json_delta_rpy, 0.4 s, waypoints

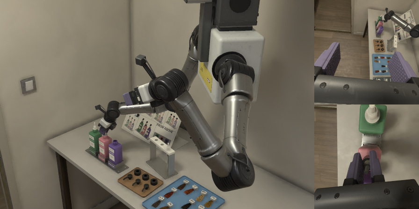R 537 -403 191, 35 -27 -90, -61 -79 0, 15. L 389 354 779, 43 -75 -51, -86 -51 3, 94. Base. Camera 480 1437 1313, -12 -88 -46, -99 12 1

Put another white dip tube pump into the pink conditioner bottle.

{"right": {"position": {"x": 0.0, "y": 0.1, "z": 0.0}, "rotation": {"roll": 0.1, "pitch": 0.5, "yaw": 0.0}, "grip": 0.38}, "left": {"position": {"x": 0.1, "y": 0.0, "z": 0.1}}}
